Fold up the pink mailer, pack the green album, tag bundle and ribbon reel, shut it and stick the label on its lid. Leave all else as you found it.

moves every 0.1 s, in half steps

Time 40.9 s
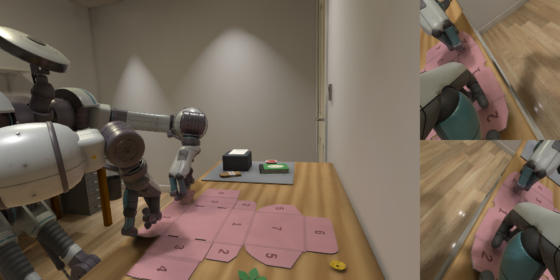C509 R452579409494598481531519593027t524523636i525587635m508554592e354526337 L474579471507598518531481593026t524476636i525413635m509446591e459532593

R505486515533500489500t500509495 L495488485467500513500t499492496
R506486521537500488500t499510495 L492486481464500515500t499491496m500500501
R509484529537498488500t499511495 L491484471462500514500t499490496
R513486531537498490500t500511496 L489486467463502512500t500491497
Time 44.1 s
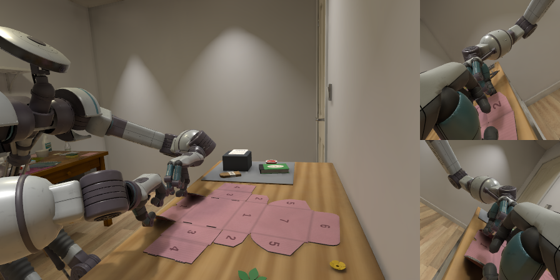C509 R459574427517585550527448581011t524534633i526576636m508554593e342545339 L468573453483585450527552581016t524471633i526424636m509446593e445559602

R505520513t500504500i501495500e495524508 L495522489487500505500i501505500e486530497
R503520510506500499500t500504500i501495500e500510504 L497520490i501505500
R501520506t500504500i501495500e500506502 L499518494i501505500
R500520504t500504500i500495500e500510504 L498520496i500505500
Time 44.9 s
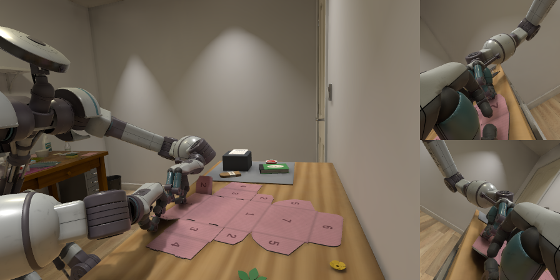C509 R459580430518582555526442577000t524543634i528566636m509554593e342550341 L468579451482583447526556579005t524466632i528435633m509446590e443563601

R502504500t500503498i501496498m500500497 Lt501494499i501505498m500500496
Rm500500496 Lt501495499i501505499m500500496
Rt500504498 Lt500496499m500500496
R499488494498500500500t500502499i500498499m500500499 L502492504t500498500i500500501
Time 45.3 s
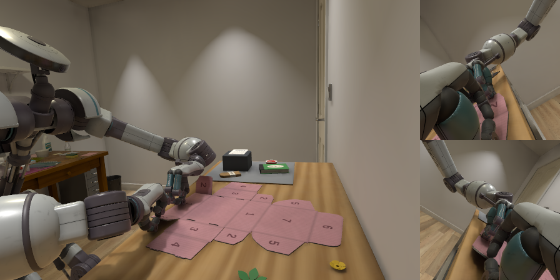C509 R459580430518582555526442577000t524542633i528565636m509554590e341551341 L468580451482582446526557578000t525460631i529441632m509446586e443564600

R494464483494500501500t500501500i500500499m500500502 L506466517502500500500t500503502i498489503m500500502
R489442465490500503500t500498501i500502501 L513442535508500497500t500509502i497479503m500499506
R483432444483500504500t500497501i499505501m500500502e486440477 L521434554515500493500t500510502i497477502m500499507e517434536
R495444429479500506500t500494500i499510500m500500502e496440480 L540444560521500494500t500508501i498483500e519430528
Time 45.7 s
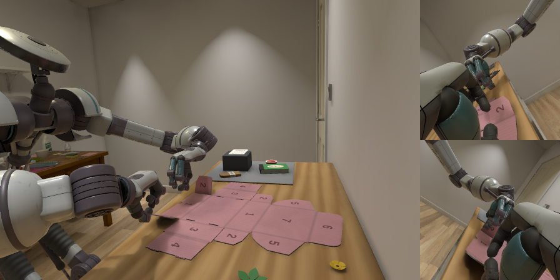C509 R457568420516587547528451582000t524542633i528568636m509554592e339542337 L471569460485587453528550582016t525469633i526419635m509446591e445555605

R524466418477500508500t500492501i498512500e521456492 L569466551523500492500e526440505
R552490415477500510500t500490501i499512500e550472505 L595490535525500492500e532454479
R572508419477500510500t500489501i499511500e569482513 L609506521525500494500e536464457
R584516426479500508500t500491499i499510499e580486520 L610514509523500494500e540470444
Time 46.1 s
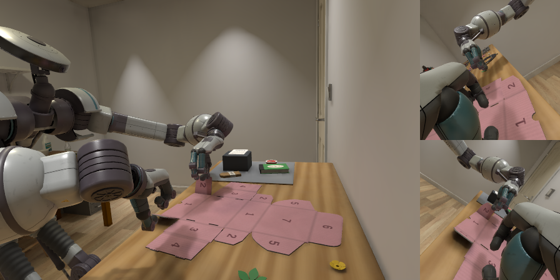C509 R468567402511594532530466589018t524530634i526583635m509554593e347535337 L491567467489594468530534589021t525471634i525413635m509446592e451545602

R587520434479500508500t500495500i499506500e588488527 L607520498521500492500e541474434
R590528444479500506500t500499499e591492531 L604528488519500492500e537478425
R595536455482500504500t500501500e595494539 L603534478517500494500e536482417
R598542463483500504500t500502500e598496546 L601540470515500493500e533484409
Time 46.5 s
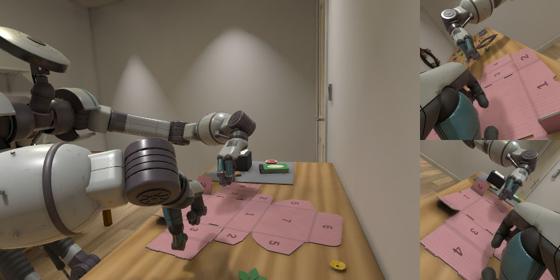C509 R487573390506598520531479593023t524528633i525587635m509554593e367534344 L514573465492598480531521593021t525471634i525413635m509446592e459541586

R598544465485500505500t500502500e599494554 L600542465515500493500e530484402
R579536474488502503500 L579536472513500493500e522482418
R541520488492502501500 L540520484e510490457
hold
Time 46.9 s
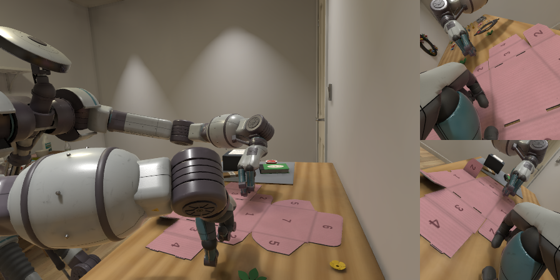C509 R501579385503599515532485594021t524529633i525587635m509554593e383533353 L527579461494599487532515594021t525471634i525413635m509446592e464538570

hold
R500498502498500498500
R502504500
hold
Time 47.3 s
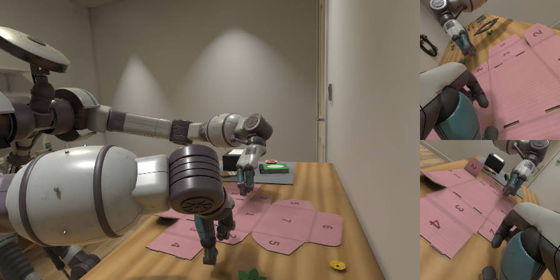C509 R500579385504599514532486594021t524529633i525587635m509554593e383533353 L527579461495599487532514594021t525471634i525413635m509446592e464538570

R502504498 L502504498
R502504498 L502502498
R502504500 L502502500
hold
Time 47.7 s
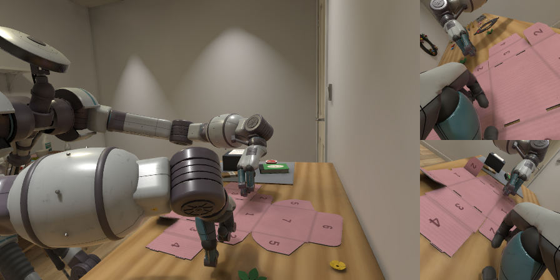C509 R501580385504599514532486594021t524529633i525587635m509554593e383533353 L527579461495599487532514594021t525471634i525413635m509446592e464538570

hold
hold
R498472502 L462502496506508497500
R494448503 L424504495513516493500
R477446512 L408504495515520493500
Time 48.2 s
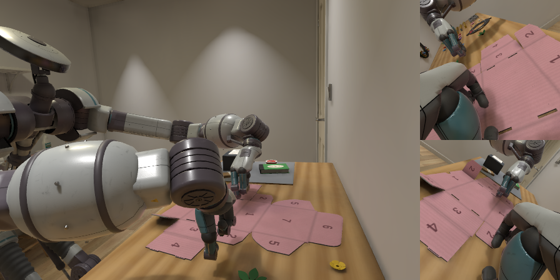C509 R501574386505599514532486594021t524529633i525587635m509554593e383531353 L520580460497600492537509592021t525471634i525413635m509446592e464538572

R460464520 L416506498515518495500e498492518
R449482525502500500500 L440516496510512497500
R445494527e447500469 L468524497506508499500
R445500529e445500471 L488530499
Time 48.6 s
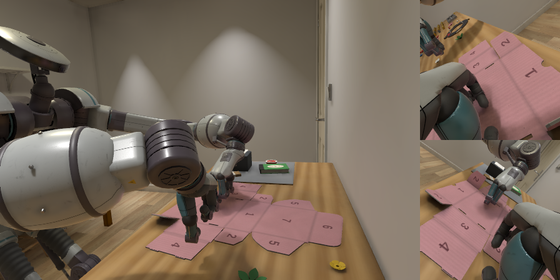C509 R490569391505599513532486594021t524529633i525587635m509554593e373530346 L507583460501600499546500589021t525471634i525413635m509446592e463538575

R445498531502502500500e446500473 L498526500
R443498531 L496514496500498500500
R443500531504500500500 L493512489500496500500t499500500
R447500529 L486510477500494500500i499499502
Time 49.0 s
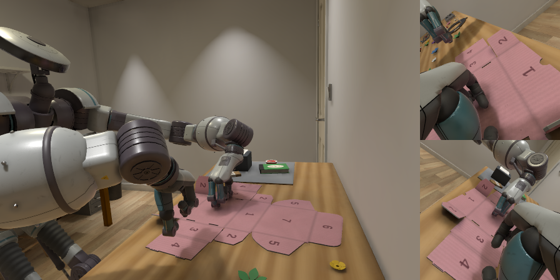C509 R478569397505599514533485593021t524529633i525587635m509554593e362531341 L505585459500600500546500589020t524471633i526415634m509446592e463539575

R447502527 L483510468500492500500i499497502
R445500527502500500500e452494481 L479510464500490500500i499496503
R443500529 L477510464500490500500
R445500529504500500500 L477510464500490500500i499495503
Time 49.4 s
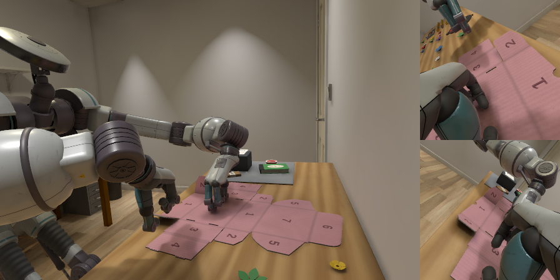C509 R466569404506599515533484593021t524529633i525587635m509554593e352530337 L502585453500600500540500592020t524471633i526416634m509446592e463540573

R447506527504500500500 L479510466500490500500i499494503e501500490
R457520524 L485510472500492500500t501500501
R470532517 L488510481i499493504
R485526509 L493510489500498500500i498493504
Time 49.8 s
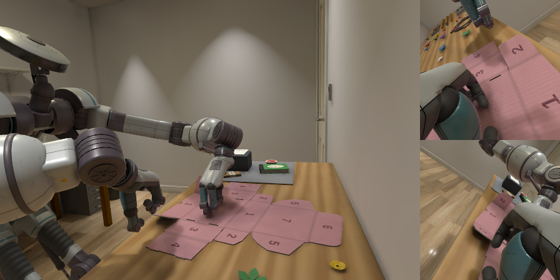C509 R456572409506599516533483593021t524529633i525587635m509554593e344531335 L498585447500600499535500594020t524471633i526415634m509446592e463540571

R496510502 Li498493504
L500512498i498492503
hold
hold
Li498492504
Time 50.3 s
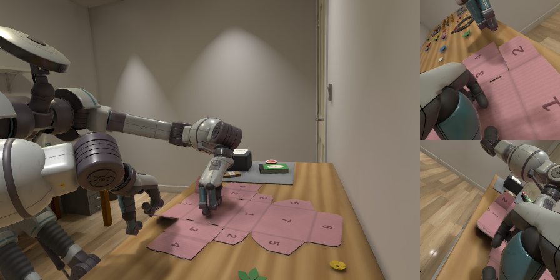C509 R455573409506599516533483593021t524529633i525587635m509554593e343531335 L498585447500600499535501594021t524471634i525414635m509446592e463540571

R502498498
Li498492504
hold
hold
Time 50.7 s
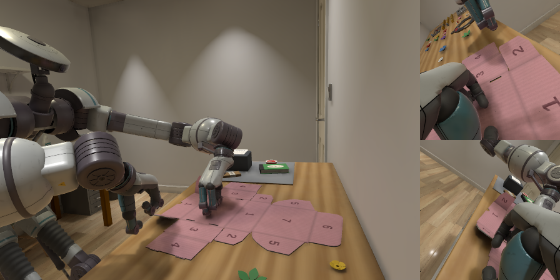C509 R455573409506599516533483593021t524529633i525587635m509554593e343531335 L498585447500600499535501594021t524471634i525413635m509446592e463540571

R508502543500510500500 Lt500501500
R516506586500520500500e525500506 Li498491504
R517516596500520500500e531504509
R516524580500516498500e527510509
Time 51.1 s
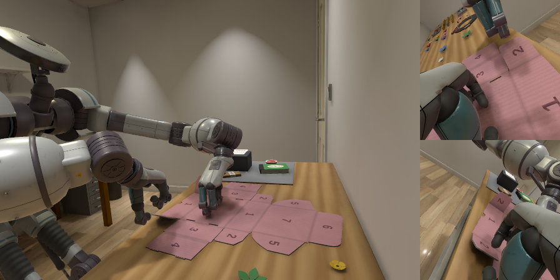C509 R458575425507599515544484588021t524529633i525587635m509554593e348532336 L498585447500600499535501594022t524471634i525412635m509446592e463540571

R511538549e521516510
R510546525 Lt500499500
R514534523500500500500
R519514532
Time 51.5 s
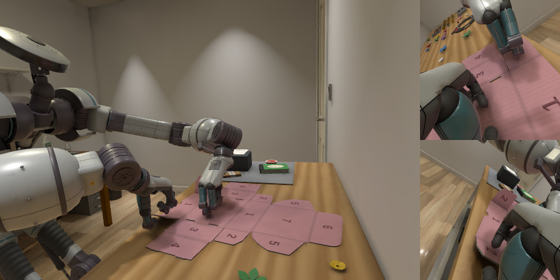C509 R461582432508599514546484587021t524529633i525587635m509554593e352535339 L498585447500600499535501594021t524471634i525412635m509446592e463540571

R517494530502500500500 Li498493504
R512484519504500496500
R509476513509500495500
R509474513511500495500
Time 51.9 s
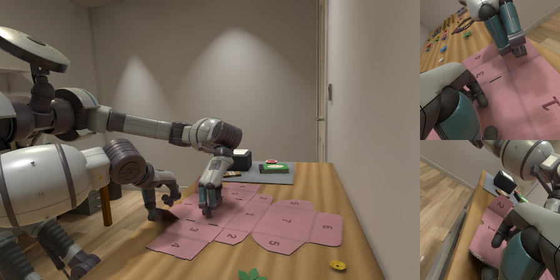C509 R463578437510598519546479586021t524529633i525587635m509554593e355536340 L498585447500600498535501594021t524471634i525412635m509446592e463540571

R511474515513500495500
R512478519511500493500
R512482519511500493500e504502502
R512484517511500495500 Li499494504
